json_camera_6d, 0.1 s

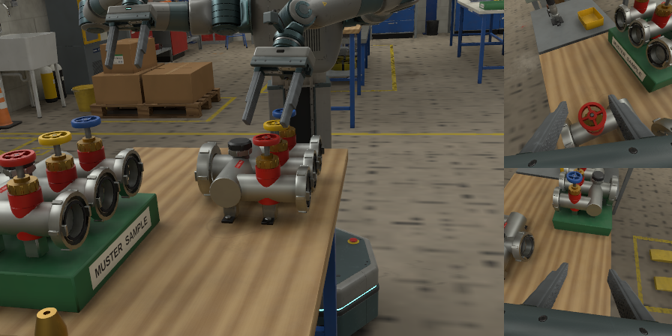R -342 -280 1467, -9 95 -30, -97 -2 24, 74. L 29 -102 1148, -27 91 -32, -88 -10 46, 76. Base. Camera 513, -6 -94 -33
{"right": {"position": [-0.342, -0.280, 1.467], "rotation": [-0.226, -0.308, -0.924, -0.970, -0.017, 0.243], "gripper": 0.074}, "left": {"position": [0.029, -0.102, 1.148], "rotation": [-0.383, -0.405, -0.830, -0.883, -0.102, 0.458], "gripper": 0.076}, "base": [0.000, 0.000, 0.000]}

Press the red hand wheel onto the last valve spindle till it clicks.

{"right": {"position": [-0.342, -0.279, 1.467], "rotation": [-0.226, -0.308, -0.924, -0.970, -0.017, 0.243], "gripper": 0.074}, "left": {"position": [0.031, -0.137, 1.106], "rotation": [-0.383, -0.405, -0.830, -0.883, -0.102, 0.457], "gripper": 0.085}, "base": [0.000, 0.000, 0.000]}
